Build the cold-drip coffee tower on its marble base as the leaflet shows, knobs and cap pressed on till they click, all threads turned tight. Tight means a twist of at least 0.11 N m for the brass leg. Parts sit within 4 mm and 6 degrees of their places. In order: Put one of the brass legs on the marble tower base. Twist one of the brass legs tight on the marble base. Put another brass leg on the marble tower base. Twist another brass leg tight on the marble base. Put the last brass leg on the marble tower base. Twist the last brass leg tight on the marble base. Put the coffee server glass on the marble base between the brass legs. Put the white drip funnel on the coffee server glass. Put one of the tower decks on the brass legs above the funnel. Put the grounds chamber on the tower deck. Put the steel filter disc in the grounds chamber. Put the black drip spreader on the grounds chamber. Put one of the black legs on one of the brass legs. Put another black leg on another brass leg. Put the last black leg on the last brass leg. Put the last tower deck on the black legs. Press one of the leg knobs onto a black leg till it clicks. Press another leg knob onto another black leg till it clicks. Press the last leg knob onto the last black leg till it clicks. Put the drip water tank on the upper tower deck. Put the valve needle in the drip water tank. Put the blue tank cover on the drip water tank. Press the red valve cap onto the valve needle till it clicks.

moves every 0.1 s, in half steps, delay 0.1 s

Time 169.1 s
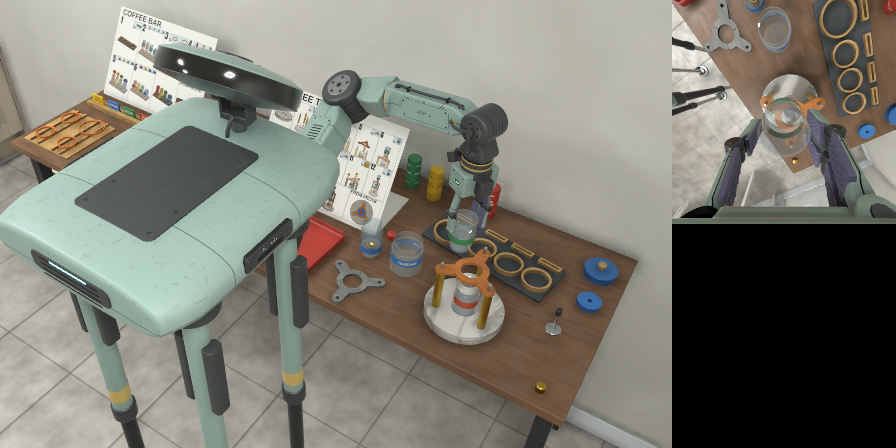C541 R580746527499600500590501545056e518706587

R523538489e519512494
R509528497e504506499
R502514501
R500510500
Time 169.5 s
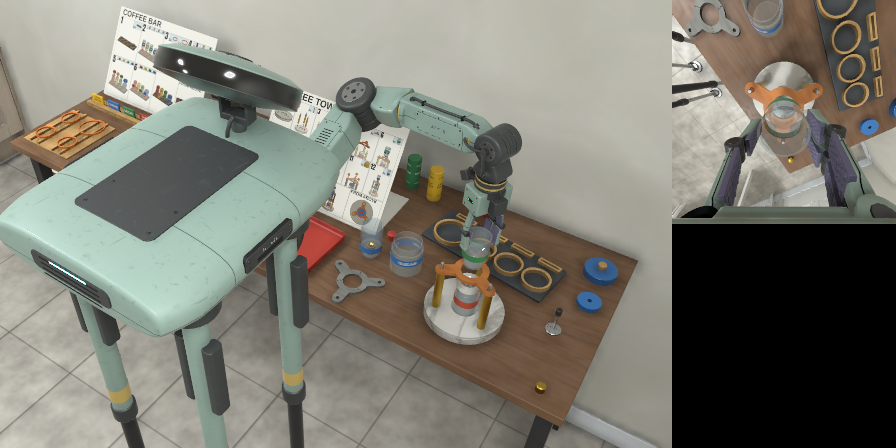C541 R584753525500600500589500545056e520708587

hold
hold
hold
R500500500
R500504500
